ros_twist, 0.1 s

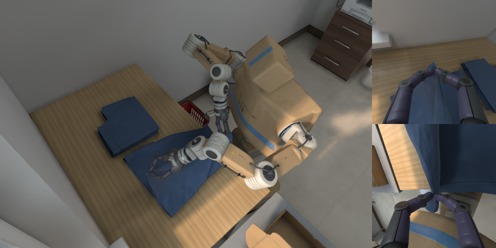R 278 48 138, -1 42 -91, 3 -90 -42, 0, tips 0 -9 143, 0 6 143. L 660 140 211, 76 -21 -61, -8 -97 24, 0, tips 0 9 143, 0 -7 143. Base. Camera 764 603 1157, -27 -53 -80, -91 40 4

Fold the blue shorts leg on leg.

right_twist: {linear: {x: -0.002, y: -0.011, z: 0.001}, angular: {x: 0.00, y: 0.00, z: 0.00}}
right_gripper: {position: 0.000}
right_thumb: {thumb_x: 0.000, thumb_y: 0.000, thumb_z: 0.000}
right_index: {index_x: 0.000, index_y: 0.000, index_z: 0.000}
left_twist: {linear: {x: -0.002, y: -0.012, z: 0.003}, angular: {x: 0.00, y: 0.00, z: 0.00}}
left_gripper: {position: 0.000}
left_thumb: {thumb_x: 0.000, thumb_y: 0.000, thumb_z: 0.000}
left_index: {index_x: 0.000, index_y: 0.000, index_z: 0.000}
cmd_vel: {linear: {x: 0.033, y: -0.141}, angular: {z: -0.37}}
